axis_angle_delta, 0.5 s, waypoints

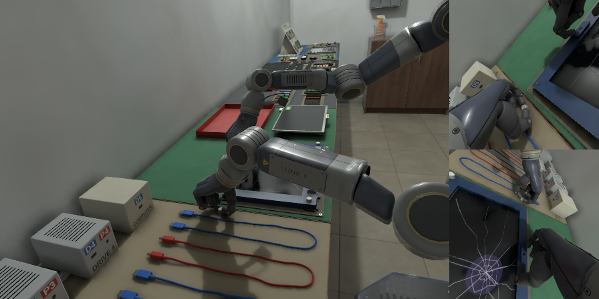R 598 -8 26, -4 -9 -100, 40 91 -10, 22, tips 17 23 107, 16 77 110, 6 44 75, -10 40 66, -21 39 60. L 605 219 -3, 0 0 -100, -94 34 0, 3, tips 18 -33 107, 18 -56 108, 6 -45 63, -10 -43 56, -22 -41 51. Base. Camera 355 759 444, 34 -84 -42, -94 -33 -10

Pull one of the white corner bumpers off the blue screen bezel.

right position: -0.1 -0.1 -0.3; rotation: -0.85 0.51 0.14 0.5; gripper: 1.9; thumb: 0.0 0.0 0.0; index: 0.0 -0.6 -0.2; middle: 0.0 0.0 0.0; ring: 0.0 0.0 0.0; little: 0.0 0.0 -0.1
left position: -0.1 0.0 -0.5; rotation: 0.55 -0.27 -0.79 0.2; gripper: 0.0; thumb: 0.0 -0.3 -0.1; index: 0.1 0.4 -0.2; middle: 0.0 0.1 0.3; ring: 0.0 0.1 0.2; little: 0.1 0.1 0.2
base: 0.0 0.0 0.0
